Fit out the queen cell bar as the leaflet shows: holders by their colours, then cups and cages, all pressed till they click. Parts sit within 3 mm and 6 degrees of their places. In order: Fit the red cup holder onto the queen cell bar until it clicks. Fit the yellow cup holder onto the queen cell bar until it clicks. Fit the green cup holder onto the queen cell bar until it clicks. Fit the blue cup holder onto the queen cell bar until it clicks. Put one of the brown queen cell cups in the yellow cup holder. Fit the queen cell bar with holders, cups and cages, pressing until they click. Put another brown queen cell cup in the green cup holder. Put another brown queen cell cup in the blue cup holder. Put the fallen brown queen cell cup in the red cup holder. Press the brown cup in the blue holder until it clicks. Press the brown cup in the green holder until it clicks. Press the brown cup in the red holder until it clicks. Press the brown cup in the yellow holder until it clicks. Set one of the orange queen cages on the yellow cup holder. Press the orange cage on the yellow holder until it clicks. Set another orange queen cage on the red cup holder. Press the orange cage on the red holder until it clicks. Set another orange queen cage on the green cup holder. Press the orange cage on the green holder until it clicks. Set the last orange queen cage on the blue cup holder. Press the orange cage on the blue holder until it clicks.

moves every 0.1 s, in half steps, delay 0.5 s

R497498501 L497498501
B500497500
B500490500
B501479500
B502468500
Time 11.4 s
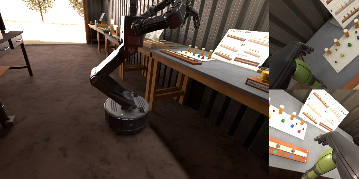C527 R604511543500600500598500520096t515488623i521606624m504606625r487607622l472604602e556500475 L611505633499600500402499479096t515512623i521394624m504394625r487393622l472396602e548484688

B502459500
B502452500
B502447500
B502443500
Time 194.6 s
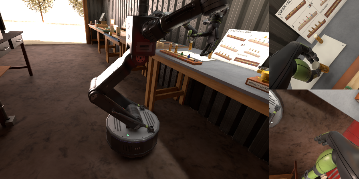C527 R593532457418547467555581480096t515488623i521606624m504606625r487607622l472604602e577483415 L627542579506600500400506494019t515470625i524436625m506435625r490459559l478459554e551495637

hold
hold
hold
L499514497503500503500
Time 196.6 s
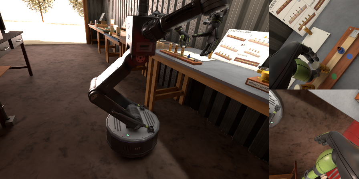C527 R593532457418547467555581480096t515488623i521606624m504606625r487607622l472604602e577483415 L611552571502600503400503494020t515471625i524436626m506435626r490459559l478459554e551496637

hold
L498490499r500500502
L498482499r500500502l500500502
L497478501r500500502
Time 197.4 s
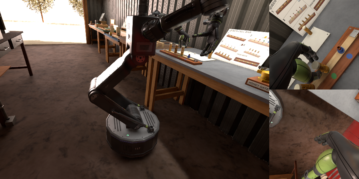C527 R593532457418547467555581480096t515488623i521606624m504606625r487607622l472604602e577483415 L611551571502600503400503494029t515475625i524431626m506431626r490459562l478459556e551496637

Lr500501501l500501501
hold
hold
L496500500l501500500
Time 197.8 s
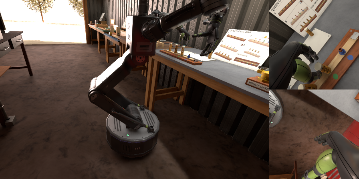C527 R593532457418547467555581480096t515488623i521606624m504606625r487607622l472604602e577483415 L611548571503600503400503494029t515475625i524431626m506431626r490459565l478460558e550495637

Lt500493500i500506500m500506500
L496500500
Lt500493500i500506500m500506500
Lt500494500i500506500m500506500
Lt500494500i500506500m500506500
Lt500494499i500507499m500506499
Lt500494499i500507499m500506499
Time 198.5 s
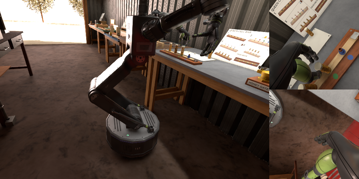C527 R593532457418547467555581480096t515488623i521606624m504606625r487607622l472604602e577483415 L611548571502600503400503495026t515474625i524432626m506433626r490460566l479461560e550495637

L497498501t500495500i500506500m500505500
Lt500496500i499504500m500504500
Lt500499500i499501500m500501500
Lt500494498i499504499m500503499r500500499l500500499
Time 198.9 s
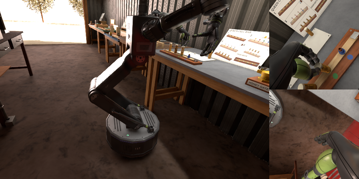C527 R593532457418547467555581480096t515488623i521606624m504606625r487607622l472604602e577483415 L611548571502600503400503495009t515465625i524441626m506441626r490460566l479461560e550495637

L497504501t501488496i499506498m500506498r500500497l500500497
L497510501t502483493i498509496m500508496
L498514499t501492497i499505498m500504498r500500497l501499497
L497520501t500495498i499503499m499502499r500500497
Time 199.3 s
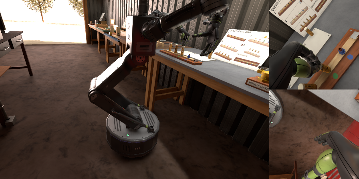C527 R593532457418547467555581480096t515488623i521606624m504606625r487607622l472604602e577483415 L611548571502600503400503494000t515459625i524448626m506447625r490460566l479461560e550495637

L497528501t501494498m499502499l500499498
L498534504r500499498
L498534504
L498530506r500499500
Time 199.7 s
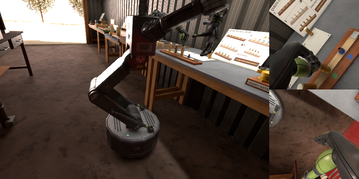C527 R593532457418547467555581480096t515488623i521606624m504606625r487607622l472604602e577483415 L611549571503600503400503495000t515457624i524450625m507450625r490460563l479461557e550495637

L498514504e501498498
L498498504l501500501e497488497
L499492502t501499499i501495501m500496500r500500502
L497490501t501511500i501485501m501486501r500501503l500500502
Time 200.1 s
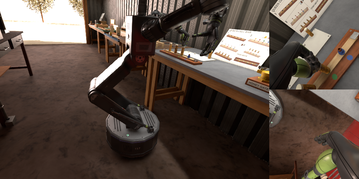C527 R593532457419548467555581480096t515488623i521606624m504606625r487607622l472604602e577483415 L611549571505600503400505494000t514459624i523452624m506450624r490460560l478460555e551496637

Lt500520500i500480500m500482500r500502503
L496494500t500519501i500482500m500483501r500501503l500500502
L498496499m500490500
Ll500500502
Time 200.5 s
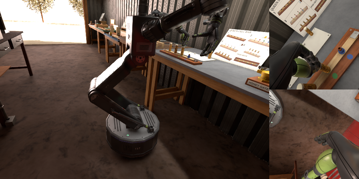C527 R593532457418547467555581480096t515488623i521606624m504606625r487607622l472604602e577483415 L611549571503600503400503494000t515458624i524450625m506450625r490459561l479460555e550495637

Lr500499501
Ll500501501
hold
hold
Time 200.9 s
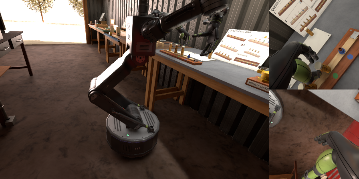C527 R593532457418547467555581480096t515488623i521606624m504606625r487607622l472604602e577483415 L611548571502600503400503495031t515476624i524430625m506430625r490461565l478460557e550494637

L497478501l501501501
L506460502
L541466505500502500500
L577486507498504499500
L601498509498506499500
L606502511499508497500
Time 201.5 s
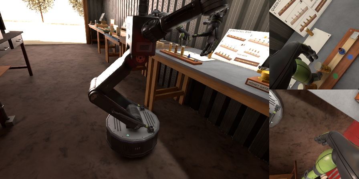C527 R593532457418547467555581480096t515488623i521606624m504606625r487607622l472604602e577483415 L611548571502600503400503494036t515479625i524428625m506428625r490460566l478461559e550494637

L606506511499508497500
L605506510499506497500e544510463
L605506510498506495500
L605506510498506495500
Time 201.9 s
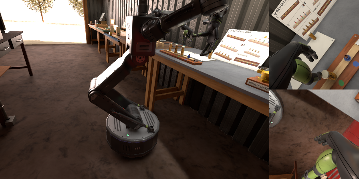C527 R593532457418547467555581480096t515488623i521606624m504606625r487607622l472604602e577483415 L620542572502600503400502496036t515479625i524428625m506428625r490460566l479461560e552493635

L606510511499506497500
L605510510499508497500
L592510509499506497500
L575512508500504496500
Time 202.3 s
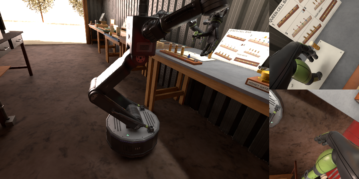C527 R593532457418547467555581480096t515488623i521606624m504606625r487607622l472604602e577483415 L643544574502600502400502501036t515479625i524428625m506428625r490460566l479461560e562496628

L548516505500504496500
L523518503
L506510502
hold
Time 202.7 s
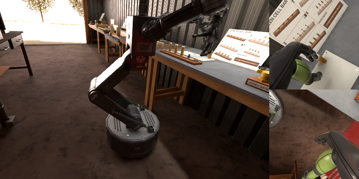C527 R593532457418547467555581480096t515488623i521606624m504606625r487607622l472604602e577483415 L666546576503600500400503507036t515479625i524428625m506428625r490460566l479461560e573501615

L497498503
hold
hold
hold
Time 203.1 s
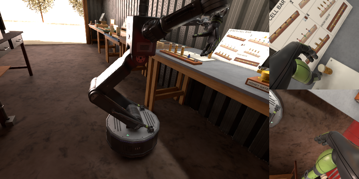C527 R593532457418547467555581480096t515488623i521606624m504606625r487607622l472604602e577483415 L678550576505600500401505509036t515479625i524428625m506428625r490460566l479461560e579506605

L495514502
L495530502
L495534502
L497528501
L497520501
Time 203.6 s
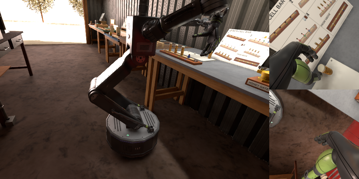C527 R593532457418547467555581480096t515488623i521606624m504606625r487607622l472604602e577483415 L678550577505600500401505509036t515479625i524428625m506428625r490460566l479461560e579506605

L497512501
hold
L497500501
Lt500493500i500506500m500506500
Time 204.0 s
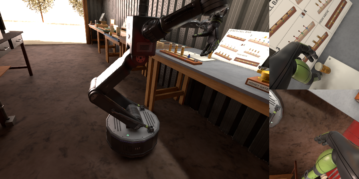C527 R593532457418547467555581480096t515488623i521606624m504606625r487607622l472604602e577483415 L678556577505600500401505509036t515479625i524428625m506428625r490460566l479461560e579509606

Lt500488500i500512500m500512500
Lt500497500i499501500m500501500
Lt500493498i499503499m500502499r500500498l500499498
L497494501i499502499m500502499r500500497l500500497
